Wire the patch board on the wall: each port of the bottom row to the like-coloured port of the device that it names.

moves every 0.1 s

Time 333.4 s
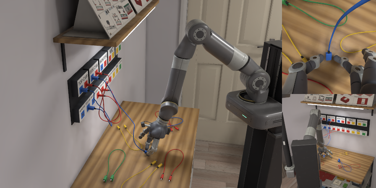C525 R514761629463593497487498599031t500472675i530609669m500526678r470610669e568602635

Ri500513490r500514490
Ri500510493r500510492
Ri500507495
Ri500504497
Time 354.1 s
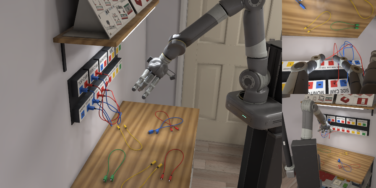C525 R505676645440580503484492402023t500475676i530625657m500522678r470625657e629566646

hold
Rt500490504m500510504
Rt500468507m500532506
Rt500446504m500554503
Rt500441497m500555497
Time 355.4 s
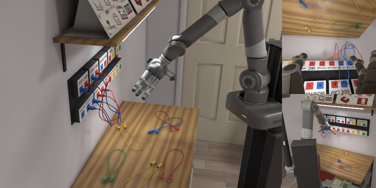C525 R504677647439579504485494401137t500418677i530625657m500579679r470625657e628566647

R500511510503498502500t500508499m500490499
R500512511503498502500t500507499m500489499
R500512510503497502500t500506500m500488500
R500511511502497502500t500506499m500488500
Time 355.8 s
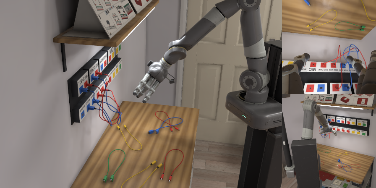C525 R504683652437577505489497401117t500426676i530625657m500566678r470625657e625567648

R500511511502498502500t500507499m500487500
R500512511503498502500t500508499m500488500
R501513509503497501500t500508500m500488500
R501513510502496501500t500509500m500488497
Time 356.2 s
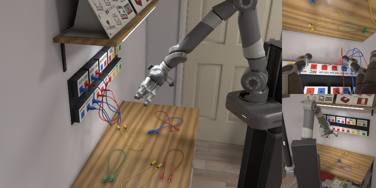C525 R504688656435576505494501400094t500434676i530625657m500552678r470625657e621568647

R501512512501496502500t500509500m500488492
R501513511502496502500t500510500m500488487
R501513510502496501500t500510500m500487485e487503496
R501513510502497501500t500510500m500488489e487503498
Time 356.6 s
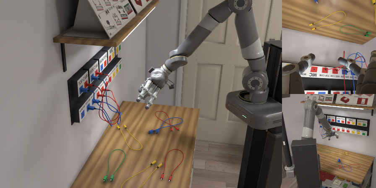C525 R505694661433574502500503400067t500444676i530625657m500535663r470625657e616569647

R501516513502496501500t500509498m500489494e485505504
R504531522502490500500t500512491m500491499
R507548529502484499500t500512487m500495500
R511558533500480497500t500512484m500495500
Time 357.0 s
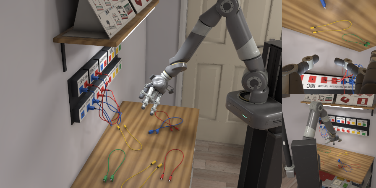C525 R507710671434575492518506402043t500459667i530625657m500525660r470625657e605574654

R515560531499479495500t500511489e458534545
R519560527497479492500t500509494e460538540
R521559523497480489500t500507498
R520555520497483489500t500506500
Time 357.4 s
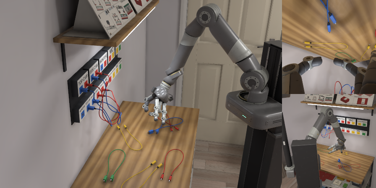C525 R515737682450582471548498412030t500469657i530625657m500523660r470625657e587590672

R517548515498487490500t500506500
R510538508499492494500t500504500m500498499r500499501
R504529504500496497500t500505498i500496503m500492497r500495504
R502518502t500500499i500500499m500498500r500499500
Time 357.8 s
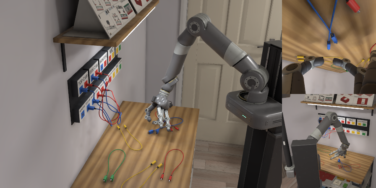C525 R520753685461584464557491418021t500475657i530622659m500519658r470623659e577604680

R501509500t500503499i500497503m500494498r500496503
Rt500500501i500503498m500504502r500503497
Rt500501501
Rr500503498
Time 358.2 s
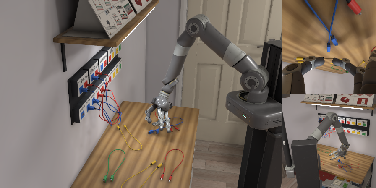C525 R520754685461585464557492418022t500475657i530624657m500521660r470624657e576606680

hold
hold
R500501500500502500500m500501500
R499504500500504500500
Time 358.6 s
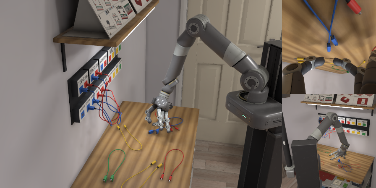C525 R520754685460585465555492417023t500475658i530624657m500522660r470625657e576606680

R499509499500507500500
R499514498499511500500
R500517498499512500500
R500518499500511500500
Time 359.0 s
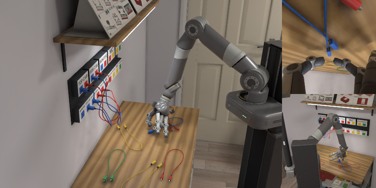C525 R519760684456584470544491410024t500475658i530624657m500522660r470625657e575609683

R500516500500507500500
R500514500500503501500
R500512500
R500510500
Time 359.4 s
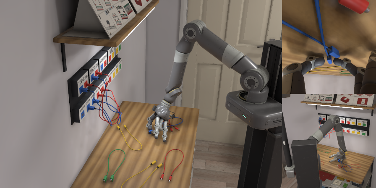C525 R519767684453584473537491408024t500475658i530624657m500523660r470625657e573613685

R500506500
R500503500
hold
Rt500499501
Ri500502498
Rt500499502
Ri500500499
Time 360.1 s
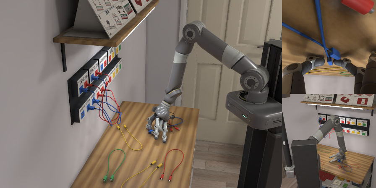C525 R519768684453584473538492408023t500476657i530625657m500523660r470625657e573615685

hold
Rt500498502i500498501
Ri500502498
Rt500503501m500496500
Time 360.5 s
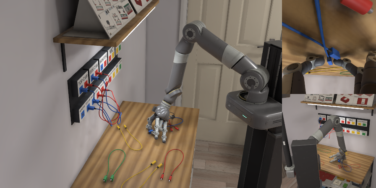C525 R519767684453584473538491408023t500476658i530622659m500523660r470625657e573615685

Rt500504500m500495500
Rt500504500m500495500
Rt500504500i500502498m500495500
Rm500495500
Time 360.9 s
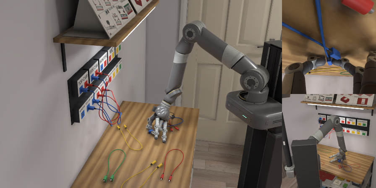C525 R519768685453584473537491408015t500479657i530623659m500517660r470625657e573615685

Rt500503501m500495500
Rt500503501m500495500
Rt500501499m500495497
Rt500509495i500499501m500484490r500496503
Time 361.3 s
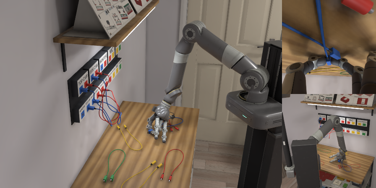C525 R519767685453584473537491408009t500481658i530623659m500514661r470625657e573615685

Rt500515490i500495504m500474481r500493506
Rt500517489i500491507m500472479r500493506
Rt500518490i500489508m500471480r500492506
Rt500518490i500489508r500492506
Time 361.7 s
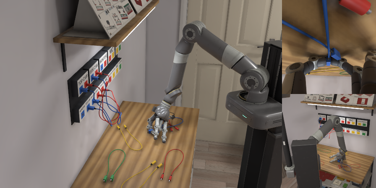C525 R519768684454584472538490408006t500483656i530619662m500512659r470617663e573615685

Ri500490508r500492506
R498500502m500471479r500492505
R498497502i500491507r500492505
R498493502r500492505
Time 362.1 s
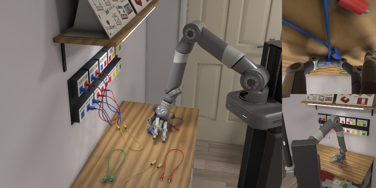C525 R519767684454584471538489408005t500483656i530615665m500512660r470607670e573614685

R499486501r500492504
R499479500
R499475500t500515492i500497502m500475483r500495503
R500477500t500512494i500496503m500479487r500492504
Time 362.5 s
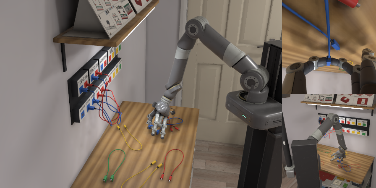C525 R519759684453584473537491408005t500483656i530608670m500512660r470599674e576607682

R500485500t500508496m500484491r500492504
R500492500i500498501m500486492r500496501
R500497500t500508496i500502499r500499500
hold
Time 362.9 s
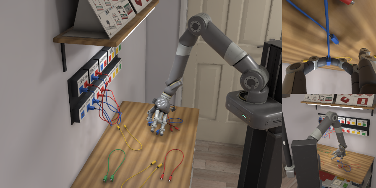C525 R519754684453584473537491408006t500483657i530603674m500512660r470593677e578604681

hold
hold
R501495500498501500500
R502488500496503501500
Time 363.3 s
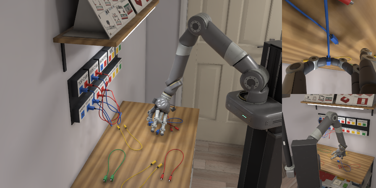C525 R519754684453584472537490408006t500483657i530605672m500512660r470593677e579603681

R504474501491506502500
R505459502486508503500
R507449503482510504500t500509496i500503498m500484491r500501499
R507445503480511504500t500511494m500481488
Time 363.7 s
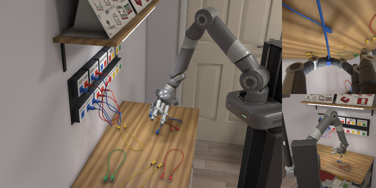C525 R521737685446576464526474407006t500483657i530605672m500512660r470593677e589595683

R507443503479510503500t500513493m500478486
R507442502478509503500t500514492m500475483
R508442502477508503500t500516491m500473481
R508443502477508502500t500518489m500471478
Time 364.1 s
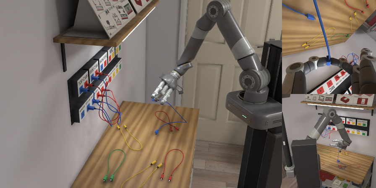C525 R524712686436559451514447417005t500483657i530606672m500512660r470594676e603585684

R507444501477507501500
R506444500477506501500
R505444497478504501500e524490500
R504446494479503501500e523490497
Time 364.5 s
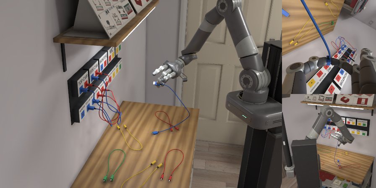C525 R527687685431541441507422437005t500483657i530606672m500512660r470594676e615579682

R503447490480503500500
R502448486481502500500
R501448483482501500500
R500449483482501500500
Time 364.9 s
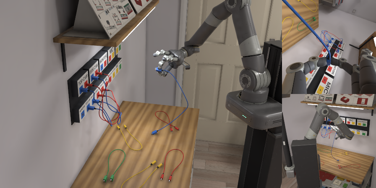C525 R528664679428525435504408461005t500483657i530606672m500512660r470594676e623574676

R500450482482500500500
R500450481483500500500
R500450481483499500500
R500451481483499500500
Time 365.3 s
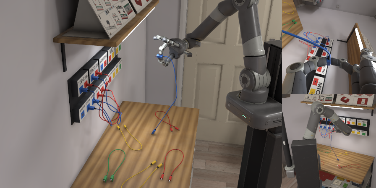C525 R528641671428509431502401485005t500483657i530606672m500512660r470594676e629569666

R499455482484499500500
R498462482487498500500
R495476482490498500500
R492490483493499500500
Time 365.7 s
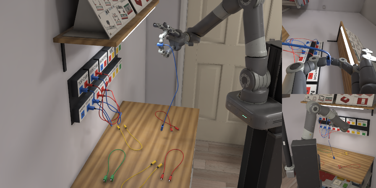C525 R527626664429498430501400502005t500483657i530606672m500512660r470594676e633567659

R490502483
R489509485
R486514488
R483517493t500515491i500501499m500474482r500498501
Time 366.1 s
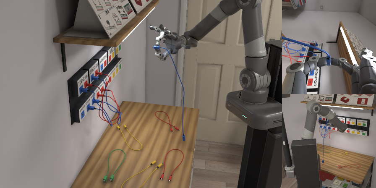C525 R522628657430495429501400506005t500483657i530606672m500512660r470594676e630568660

R481521497t500512494i500499500m500479487r500496502
R479524501t500512493i500501499m500478486r500498501
R477526502t500514492m500476483
R475528502t500516490i500506496m500473480r500502499e478515528
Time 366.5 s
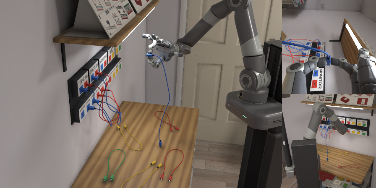C525 R513639656430494429501400507005t500483657i530601675m500512660r470592677e621572671

R474531502t500518489m500470478
R472535502
R470537501i500506496
R469535501r500501500
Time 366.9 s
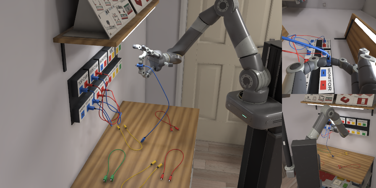C525 R500654657430494429501400507005t500483657i530601674m500512660r470593676e608582683

R469530502
R468524504
R466516505
R466510506
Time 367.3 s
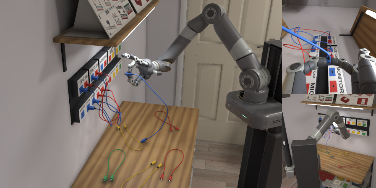C525 R485665659430494429501400507005t500483657i530602674m500512660r470594676e596594690

R468504506
R471500506
R477499505
R484499504
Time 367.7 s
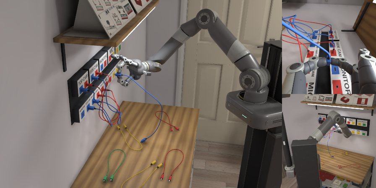C525 R474666661430495429501400507005t500483657i530602674m500512660r470594676e589600691

R491499502t500516490m500472480
Rt500513492i500504498m500477484r500496501
R499499500t500510495i500502499m500481488r500494502
Rt500507496i500503498m500486491r500495502
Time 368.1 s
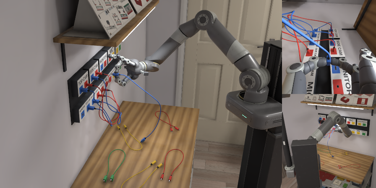C525 R470666662430495429501400506005t500483657i530603673m500512660r470592677e588601691

Ri500502498r500500501
Ri500503498r500503499
Rr500508496
Rr500519490
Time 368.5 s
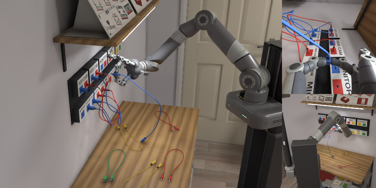C525 R470666662429495429501400506006t500483657i530602674m500512660r470592678e588601691

Rr500519490
Rr500518489
Rr500517487
Rr500515489
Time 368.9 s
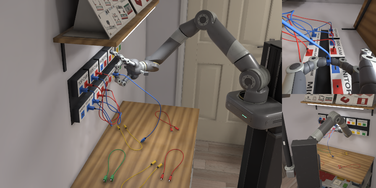C525 R470666662429495429501400506006t500483657i530605672m500512660r470614665e588601691

Rr500510492
Rr500505496
hold
hold
R499499501
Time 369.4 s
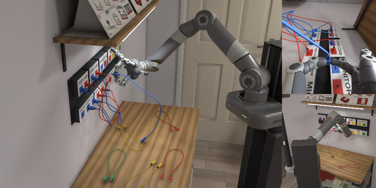C525 R470666662429495429501400506006t500483657i530605672m500512660r470625657e588601691

R497497501
R493494502
R489491503500499499500
R487489505
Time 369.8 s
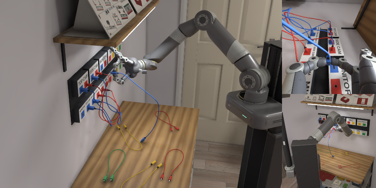C525 R468664662430495429501400506006t500483657i530605672m500512660r470625657e587602691

R487489505499500499500
R488489504499500499500
R488490503
R489493502
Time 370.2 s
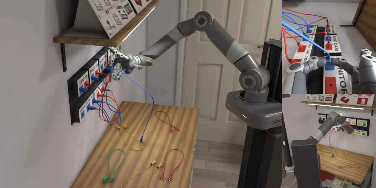C525 R462659664430495428499400507006t500483657i530605672m500512660r470625657e586603690

R491497501
R493499500
R494500499500500500500
R496500500
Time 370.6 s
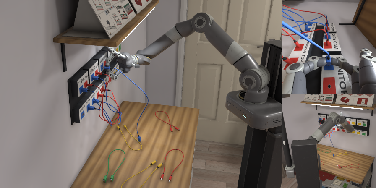C525 R458658665430495428499400507006t500483657i530605672m500512660r470625657e584605690

R498500500
hold
hold
R499500500
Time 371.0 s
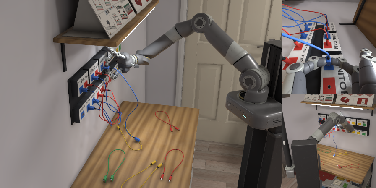C525 R458658665430495428499400507006t500483657i530605672m500512660r470625657e583605690

R498500500
R497500500
hold
hold
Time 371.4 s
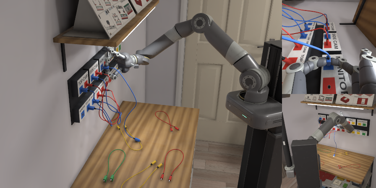C525 R457658665430495428499400507006t500483657i530605672m500512660r470625657e583605690

R497500500
R496500500
R495500500
R494500500
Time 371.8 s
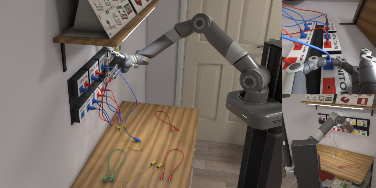C525 R457658665430495428499400507006t500483656i530605672m500512659r470625657e583605690

R493500500
hold
R494501500
hold
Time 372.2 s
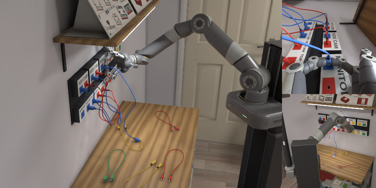C525 R456658665430496428499400507006t500483656i530605672m500512659r470625657e582606690

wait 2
R493501500
hold
R493501501
hold
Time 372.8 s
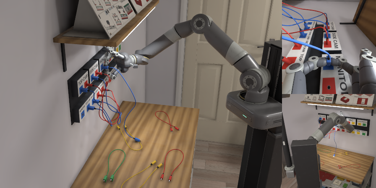C525 R456658665430496428499400507006t500483656i530605672m500512658r470625657e582606690

R493501500
hold
hold
R492501501
hold
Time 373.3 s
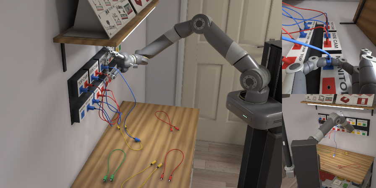C525 R456658665430496428499400507006t500483656i530605672m500512658r470625657e582606690

R491501501
hold
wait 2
R491501500
hold
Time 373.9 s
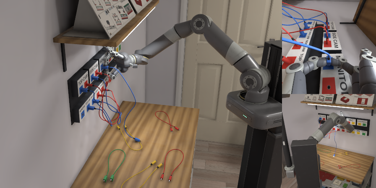C525 R455658665430496429499400507006t500483656i530605672m500512658r470625657e582607690

R491501500
hold
hold
hold
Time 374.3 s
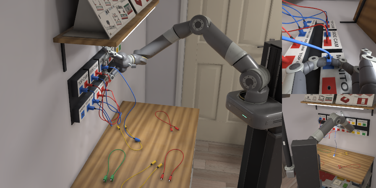C525 R454658665430496428499400507006t500483656i530605672m500512658r470625657e581607689

hold
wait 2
R499501500t500505498i500502499m500491496
R500501500t500501500i500501500m500498500
Rt500499500m500501500
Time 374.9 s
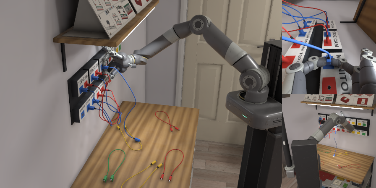C525 R454658665430495428499400507007t500483656i530606672m500513659r470625657e581607690

Rt500497500m500502500
Rt500496499m500503499
hold
R500500500i500502499m500503500
